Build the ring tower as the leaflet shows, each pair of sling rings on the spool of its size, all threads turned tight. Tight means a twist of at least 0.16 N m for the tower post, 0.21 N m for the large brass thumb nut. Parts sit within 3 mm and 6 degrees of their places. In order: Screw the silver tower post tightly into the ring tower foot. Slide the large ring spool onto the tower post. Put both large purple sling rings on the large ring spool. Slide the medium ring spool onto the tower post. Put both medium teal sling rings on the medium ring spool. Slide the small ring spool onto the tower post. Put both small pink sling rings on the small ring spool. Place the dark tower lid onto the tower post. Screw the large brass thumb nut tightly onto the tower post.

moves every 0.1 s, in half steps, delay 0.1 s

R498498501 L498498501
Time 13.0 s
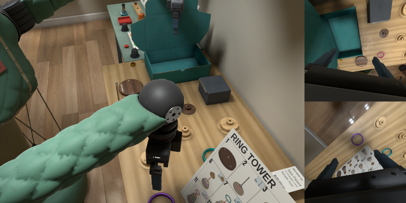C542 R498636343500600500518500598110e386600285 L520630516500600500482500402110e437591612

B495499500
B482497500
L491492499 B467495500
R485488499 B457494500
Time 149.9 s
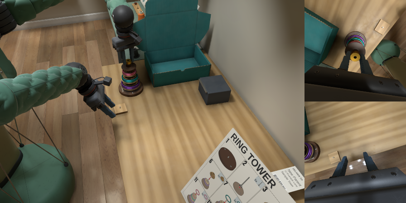C542 R453674431549587507515500401049e393570319 L464663499501600500415501448028e415600615

L497498499500444500500e507496491
L497498499500420500500
L497496499500402500500e507494491
L497496499500396500500
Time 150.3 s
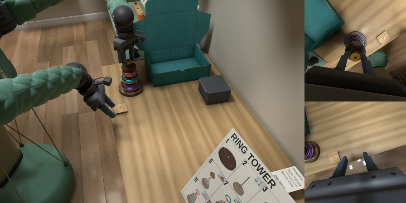C542 R454674431549587507515500401049e393570319 L464663499501600500446500416039e415599615

L497496497500394500500
L497498497500394500500e507494491
L497498499500394500500
L497494499500394500500
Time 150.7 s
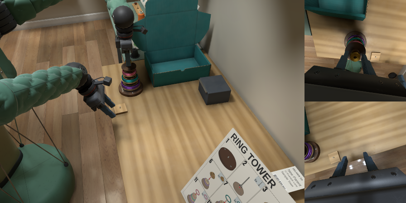C542 R453674431549587507515500401049e393570319 L464664499500600501523501403039e415597614

L497496499500396500500e506496494
L497496499500396500500
L497496499500396500500
L497498499500394500500e507498491
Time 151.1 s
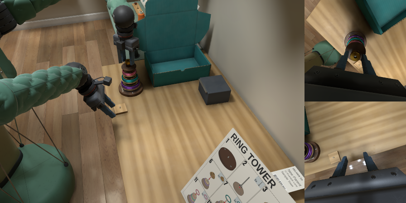C542 R453674431549587507515500401049e393570319 L464663499499600500585501448039e415596614

L497498499500394500500
L497496499500396500500e506492492
L497496499500396500500
L499496498502396499500
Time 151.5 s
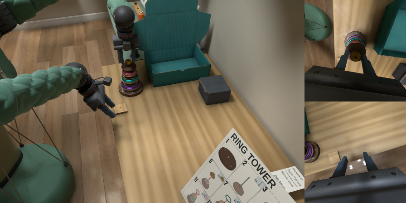C542 R453674431549587507515500401049e393570319 L464663499499600500597501524039e414595614

L497496499502392499500e507496491
L497496497500394500500
L497496497500398500500e506496494
L497498499500396500500
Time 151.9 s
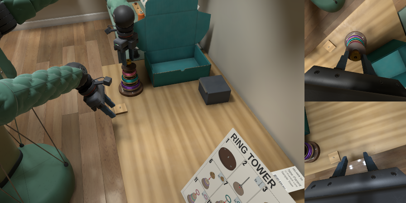C542 R453674431549587507515500401049e393570319 L464663499499600499550501586039e414593614

L497496499500396500500e506494492
L497498499502392499500
L499496498502394499500
L499496498500396500500e506496494
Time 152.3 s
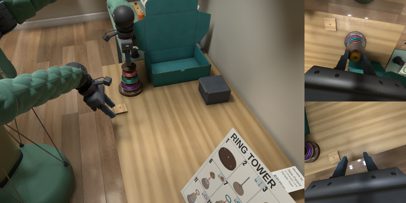C542 R453674431549587507515500401049e392570319 L464663499500600500474500597039e414592614

L497496499500398500500
L497496499500414500500e506490492
L497498499500436500500
L497496499502464499500
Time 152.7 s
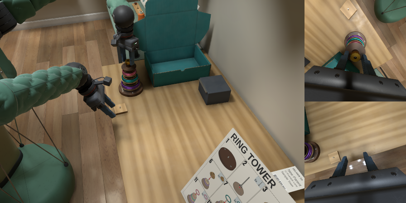C542 R453674431549587507515500401049e393570319 L464663499500600499419501559039e414590614

hold
hold
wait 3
L498498501
hold
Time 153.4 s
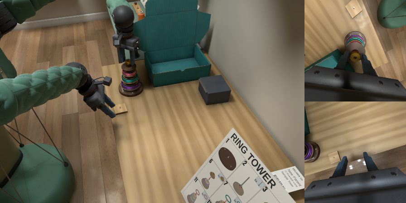C542 R453674431549587507515500401049e393570319 L464663499500600500414500550039e414589614

hold
hold
L497496499500500500479
hold
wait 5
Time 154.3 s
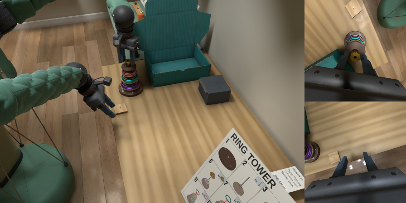C542 R453674431549587507515500401049e393570319 L464663499500600500414500550039e414590614

hold
hold
hold
L497496499499514498500
L497496499499538498500
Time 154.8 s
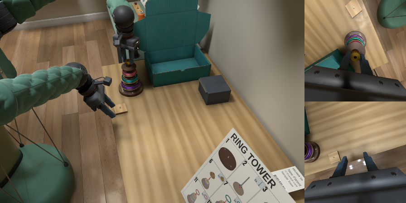C542 R453674431549587507515500401049e393570319 L464663499500600500414500551028e414590614

L497496497500566500500
L497496497500588500500e509508495
L497496499498602501500
L496496499498604501500e507510495
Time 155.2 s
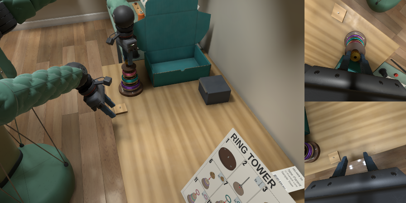C542 R454674431549587507515500401049e393570319 L464663499500600500453500588028e414591614

L496496499500606500500
L496496499500606500500e507508495
L496496499498606501500
L496496499500604500500
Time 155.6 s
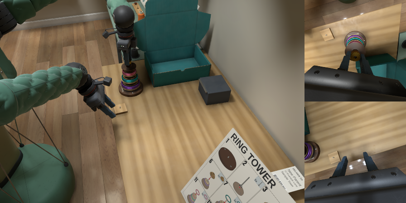C542 R453674430549587507515500401049e393570319 L464663499500600500531500595028e414592614

L496496499500604500500e510512492
L496496499500604500500
L496496499500606500500e508506493
L496496499501606502500
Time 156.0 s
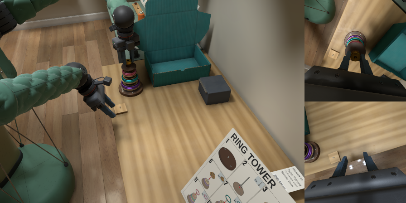C542 R453674431549587507515500401049e393570319 L464664499500600500589500546028e414595614

L496496499501606502500e510510492
L496496501501606502500
L496496501501602502500e508506493
L496496501501604502500
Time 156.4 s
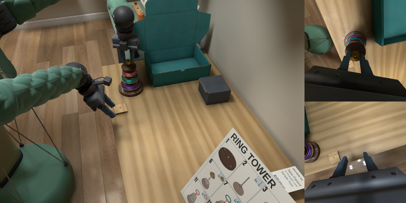C542 R453674431549587507515500401049e393570319 L464664499500600500595500468028e414596615

L498496501500604500500e508508493
L498496501502606499500
L498498501502606499500
L498498501502604499500e508506493
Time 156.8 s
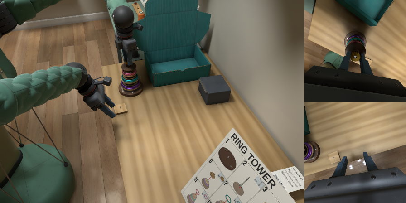C542 R453674431549587507515500401049e393570319 L464664499500600500544500410028e414597615

L498498501502604499500
L497498499502606499500
L497498499502606499500e508504493
L497498499502604499500
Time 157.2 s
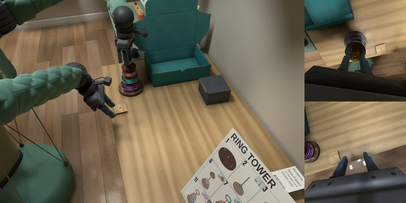C542 R453674431549587507515500401049e393570319 L464664499500600500467500406028e414599615

L497498499502592499500
L497498499502578499500
L497496499500550500500e506500494
L497496499500522500500
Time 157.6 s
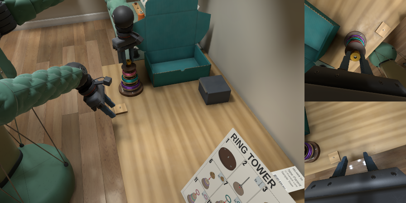C542 R453674431549587507515500401049e393570319 L464664499500600500418500443028e415600615

hold
hold
L497496499502474499511
L497496499502444499500
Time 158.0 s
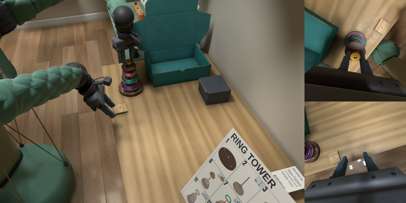C542 R453674431549587507515500401049e392570319 L464664499500600500416500446028e414599615

L497496499500420500500
L497498499500408500500e506496494
L497498499500400500500
L499496498500398500500
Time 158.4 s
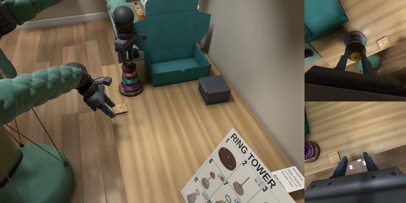C542 R453674431549587507515500401049e392570319 L464664499500600500463500407039e415599615

L499496498500398500500e507494491
L497496499502398499500
L497496499502398499500
L497498499500396500500e506498494
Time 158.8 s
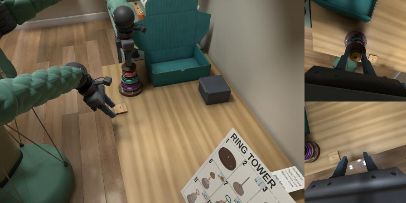C542 R453674431549587507515500401049e392570319 L464664499500600501538501408039e415597614

L497496499499396498500
L497496499499398498500
L497498499500400500500e506498494
L497496499500396500500
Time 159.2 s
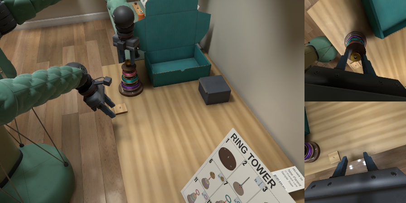C542 R453674431549587507515500401049e393570319 L464664499500600500592500460039e414597615

L497496497500396500500
L497498497500398500500e507496491
L497496499500398500500
L497494499500396500500e506492492
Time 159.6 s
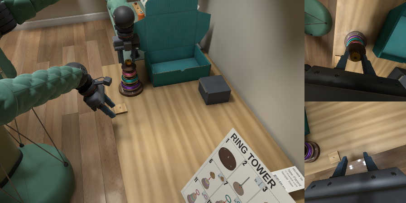C542 R454674431549587507515500401049e393570319 L464664499499600500593501536039e414595614

L497496499500398500500
L497496499500400500500
L497498499500396500500e507498491
L497498499502396499500
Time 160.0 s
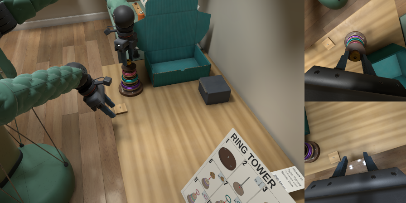C542 R453674431549587507515500401049e393570319 L464664499499600499542501591039e414594615

L497496499502398499500e507494491
L497496499500398500500
L499496496500398500500e506494494
L497498499500400500500
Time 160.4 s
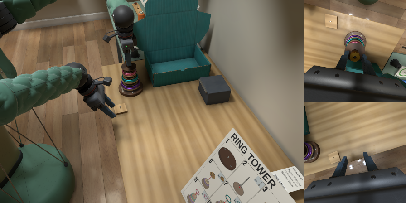C542 R453674431549587507515500401049e393570319 L464664499500600499466501594039e414592614

L497496499500416500500e506490492
L497496499500438500500
L499496498500466500500
L497498499
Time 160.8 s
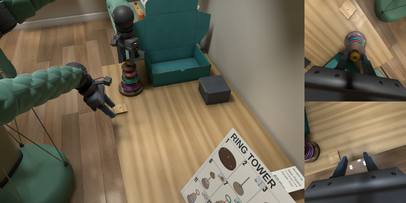C542 R453674431549587507515500401049e393570319 L464664499500600499422501562039e413590614

hold
L497496499
L497496499502500499479
hold
hold
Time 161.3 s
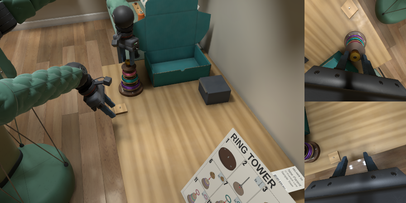C542 R453674431549587507515500401049e393570319 L464664499500600500420500560039e414590614

hold
L497498499500506500500
L497498499500526500500
L497498499500552500500
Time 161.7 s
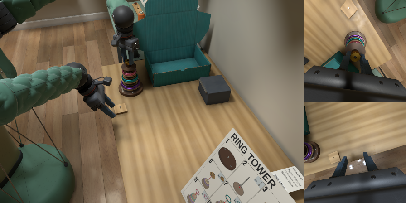C542 R453674431549587507515500401049e393570319 L464664499500600500423500564029e414590614

L497498499500576500500e507506495
L497498499500594500500
L497498499500602500500
L497498499500602500500e508514497
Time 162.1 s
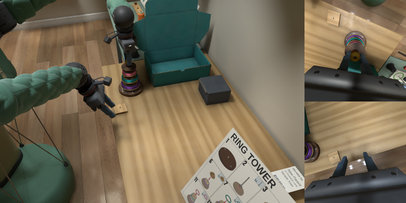C542 R453674431549587507515500401049e393570319 L464664499500600500472500596029e414591614

L497498499500604500500
L497498499500604500500e508506493
L497498499500600500500
L497498499500602500500
